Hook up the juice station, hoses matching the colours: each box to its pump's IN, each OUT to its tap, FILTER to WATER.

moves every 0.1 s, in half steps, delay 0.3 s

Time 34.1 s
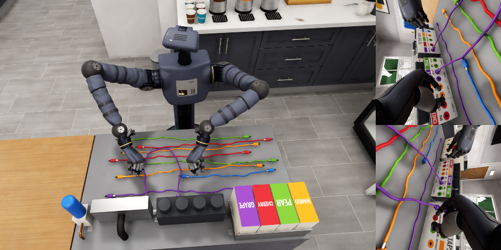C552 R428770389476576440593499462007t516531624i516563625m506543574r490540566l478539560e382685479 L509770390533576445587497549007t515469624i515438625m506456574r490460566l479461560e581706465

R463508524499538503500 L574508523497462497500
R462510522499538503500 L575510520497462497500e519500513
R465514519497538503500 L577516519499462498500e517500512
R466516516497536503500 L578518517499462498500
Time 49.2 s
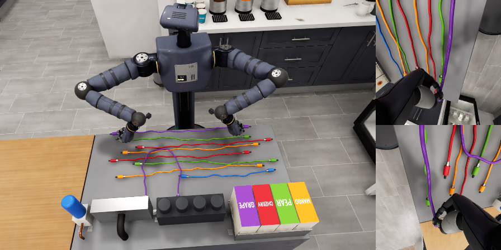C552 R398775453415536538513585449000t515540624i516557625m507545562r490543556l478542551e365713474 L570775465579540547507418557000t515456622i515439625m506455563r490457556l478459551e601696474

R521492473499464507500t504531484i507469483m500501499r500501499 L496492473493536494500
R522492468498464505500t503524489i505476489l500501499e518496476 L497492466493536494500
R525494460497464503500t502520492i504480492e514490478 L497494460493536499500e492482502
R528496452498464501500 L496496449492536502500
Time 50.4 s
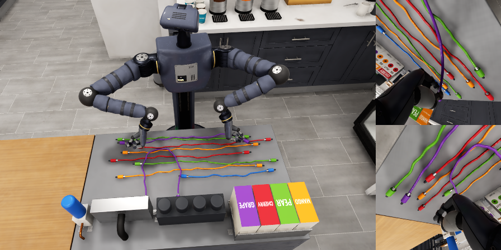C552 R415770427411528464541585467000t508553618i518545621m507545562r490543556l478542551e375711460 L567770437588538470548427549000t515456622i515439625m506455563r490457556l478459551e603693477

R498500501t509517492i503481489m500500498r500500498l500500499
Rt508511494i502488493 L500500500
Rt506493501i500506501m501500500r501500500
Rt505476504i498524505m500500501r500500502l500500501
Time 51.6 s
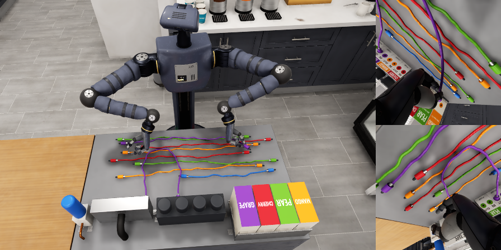C552 R419771421415529455545584470017t513524624i517569626m506544574r490540566l479539559e376711459 L567771431583539461555431547000t515456622i515439625m506455563r490457556l478459551e606695479

Rt501500500i499500499
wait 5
R498500505501504502500t500504500i499496500
R497500508503512501500
R495498513501518497500t500504500i500496500
R491498518497522495500t500503500i500496500
R489498523496528491500t500503500
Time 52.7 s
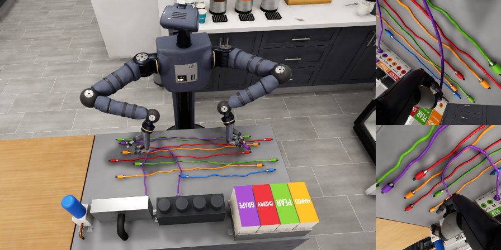C552 R419771422415529456544585470016t515525624i515568625m506544574r490540566l479539559e377711458 L567771431583539461555431547000t515456622i515439625m506455563r490457556l478459551e606695479

R488498526494532487500t501508498i502491498m500499499r500500499
R486498526491532484500t500501500i500499500m500499500r500500501
R487498528489532485500t501509498i502490497m500500499r500500499l500500499
R485498529490532487500t502521492i503479491m500500497r500500497l501501498
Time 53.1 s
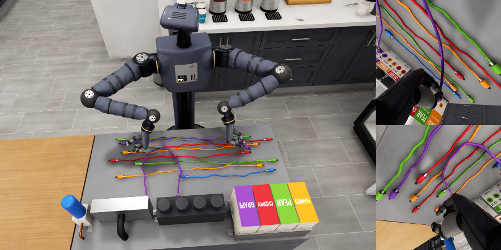C552 R417771426410532470542583462009t515530624i515563625m506544574r490540566l479539559e377712458 L567771431583539461555431547000t515456622i515439625m506455563r490457556l478459551e606695479

R484498532490534489500t500502500i500498500m500500501r500500499l501500500
R485498534493534490500t499491503i498512504r500500501l500500501
R484500536497534493500r500500502
R483502534500536496500l500500501
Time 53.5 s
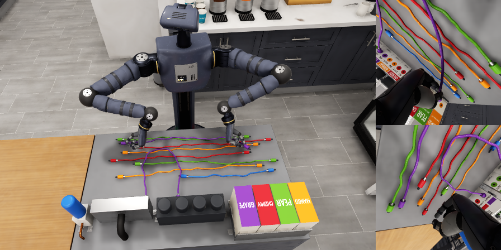C552 R414771432409540489539575447000t516540622i518551622m506544572r490540565l479539558e373713462 L567771431583539461555431547000t515456622i515439625m506455563r490457556l478459551e606695479

R482506533505536497500e496498506
R483512530510536498500i499501500
R484518527510536498500
R481528522503534497500
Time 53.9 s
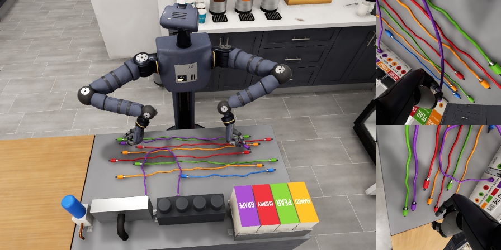C552 R411771441412545511528571436006t515532624i516562626m506543575r490540566l478539559e370714465 L567771431583539461555431547000t515456622i515439625m506455563r490457556l478459551e606695479

R483536516494532496500
R488534512482524495500
R493528508471514494500
R495522504464508494500
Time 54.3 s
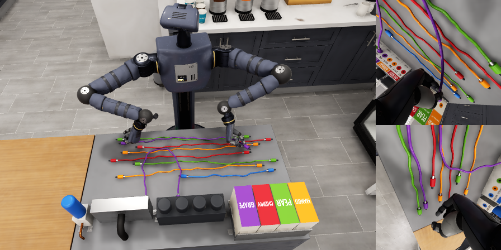C552 R407775447419546536513574434007t515531625i515563626m506543575r490540566l479539560e369715467 L567771431583539461555431547000t515456622i515439625m506455563r490457556l478459551e606695479

R496518506463506497500
R498514505463502497500
R500512504463500497500
R500510504468500497500
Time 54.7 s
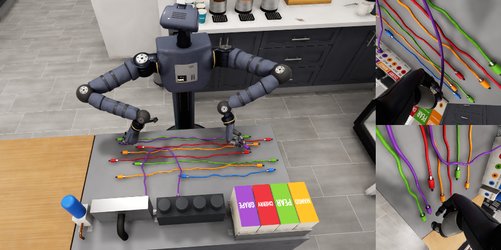C552 R405782449426556537506560420007t515531625i515563626m506543575r490540566l479539560e366717472 L567771431583539461555431547000t515456622i515439625m506455563r490457556l478459551e606695479

R500506504473502499500
R499504503482500499500
R501504502488500499500
R500502500493500499500
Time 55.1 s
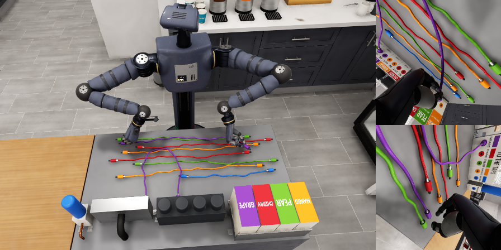C552 R405785449428566522506537407007t515531625i515563626m506543575r490540566l479539560e363718477 L567771431583539461555431547000t515456622i515439625m506455563r490457556l478459551e606695479

hold
hold
R501506502491500500500
R501510502484500499500
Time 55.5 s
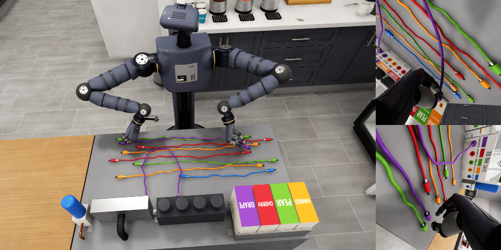C552 R405785449428568515506528404007t515531625i515563626m506543575r490540566l479539560e363719478 L567771431583539461555431547000t515456622i515439625m506455563r490457556l478459551e606695479

R502516504478500499500
R502522504473500499500e506516495
R501530502473500499500e511520490
R498534501476500500500
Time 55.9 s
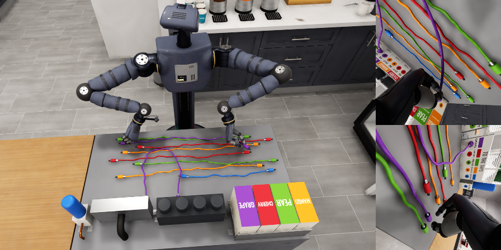C552 R405787450429569511506522403007t515531625i515563626m506543575r490540566l479539560e363720478 L567771431583539461555431547000t515456622i515439625m506455563r490457556l478459551e606695479

R499528503485500500500
R499518503493500499500
R498508501
hold
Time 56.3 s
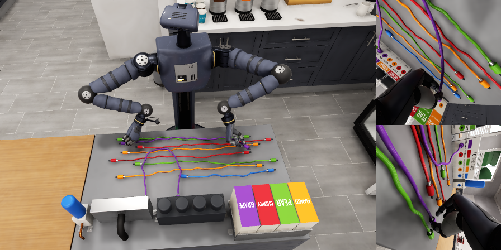C552 R406793449429571498506503400007t515531625i515563626m506543575r490540566l479539560e364725477 L567771431583539461555431547000t515456622i515439625m506455563r490457556l478459551e606695479

hold
Rt500505500i501494500 Lt507461474i511548469
Rt500506500i501493500 Lt508459470i512551464
Rt500506500i501493500 Lt508458469i512551463
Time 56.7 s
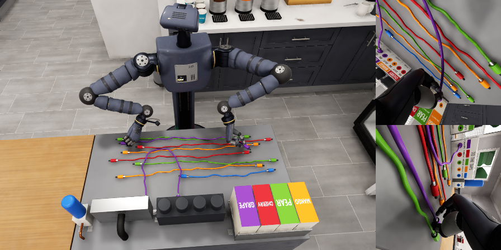C552 R405795450430571496506500400007t515531625i515563626m506543575r490540566l479539560e365726477 L567771431583539461555431547000t515456622i515439625m506455563r490457556l478459551e606695479

Rt500506500i501493500
Rt501511496i502487495m500500499l500500499
Rt504533484i507466482m500500497r500500497l500500498 Li512552463
Rt507548469i511452466l501500497
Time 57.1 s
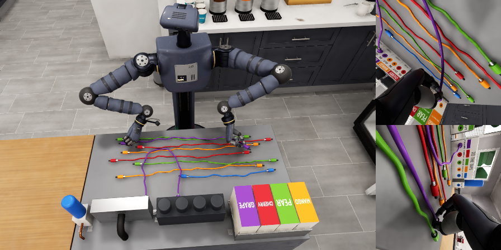C552 R405795450430571496506500400000t515535625i516558626m506543575r490540566l479539560e365726477 L567771431583539461555431547000t515456622i516439625m506455563r490457556l478459551e606695479

Rt505542477i509458474m500500497r500500497
Rt504534483i507464481m500500497r500500497l501501497
Rt503527488i506470486m500500497r500500497
Ri506469486m500500497r500500497l500500498
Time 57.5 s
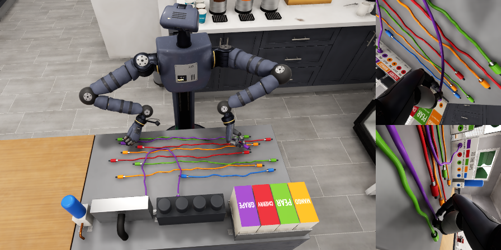C552 R405795450430571496506500400000t515538624i516556626m506543572r490540564l479539558e365726477 L567771431583539461555431547000t515455622i516438625m506455563r490457556l478459551e606695479

Rm500500497r500500497l500500498
hold
R500496500505500502500m500500497r500501497l500501498
R500490500512500501500
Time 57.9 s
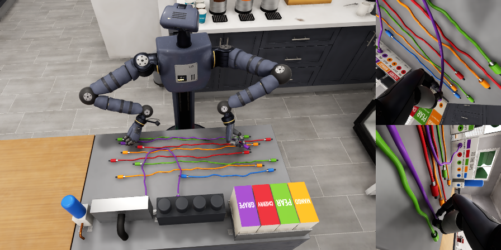C552 R405795450430571496506500400000t515538625i516556626m506544568r490540560l479540555e365726477 L567771431583539461555431547000t515455622i516438625m506455563r490457556l478459551e606695479

R501482497519500502500 L500500500498500501500
R501480497521500503500t503529487m500501498r500501499l500501499
R501486497514500502500 L501500502498500501500
hold
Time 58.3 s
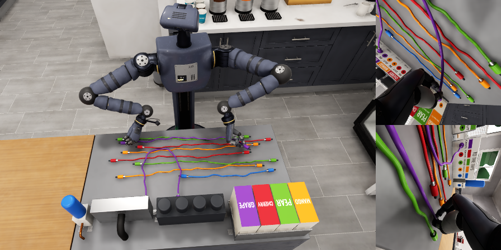C552 R405794450429570498506504400000t515537625i516555626m506544565r490541557l479540552e365725477 L567771431583539461555431547000t515455622i516438625m506455563r490457556l478459551e606695479

Rr499502499
hold
hold
hold
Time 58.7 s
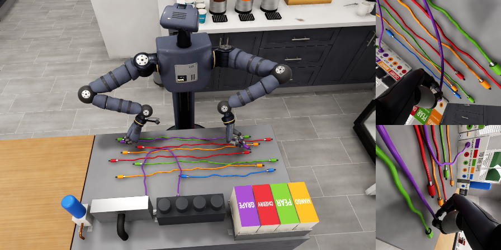C552 R405791449428569506506514401000t515537625i516555626m506545563r490543556l478541551e364723477 L567771431583539461555431548000t515455622i516438625m506455563r490457556l478459551e607695480

L499500498
hold
hold
L498500501
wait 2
R499488498515498504500 L500500500499500503500t508460471i512551465l500499500
R501476497529496511500t503527488i506472487 L500502500497500503500t507462473i511550467
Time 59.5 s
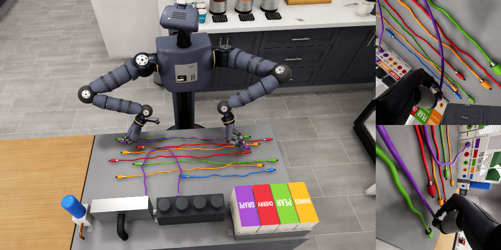C552 R405791449428569506506514401000t515537625i516555626m506545563r490543556l478541551e364723477 L567771431583539461555431548000t515455622i516438625m506455563r490457556l478459551e606695479

R503472497534494515500t503529488i506471486 L502502499496500502500t507463474i511548469
R505476497534492515500t502526489i505474488 L502504499496500502500t507464476i511547471
R503478497532490516500t502525490e515486471 L501504497496500502500i510547472
R501478497532488516500i505475489 L499504494495498504500t506465477i510546472
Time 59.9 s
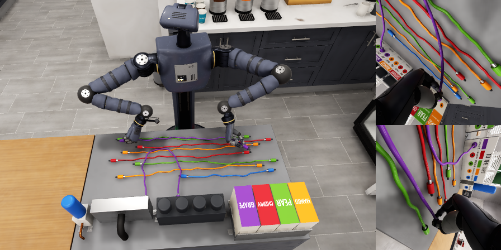C552 R405788449424564513507527404000t515537625i516555626m506545563r490543556l478541551e365722475 L566771431582540460556433548000t515456622i516438625m506455563r490457556l478458551e607696480

R502476499532488516500 L500504487495498504500
R504476498533486514500 L499504478493498503500
R506474495531484510500 L499502461491498504500t506466478i510546473
R508474488528480507500 L498498444492496506500
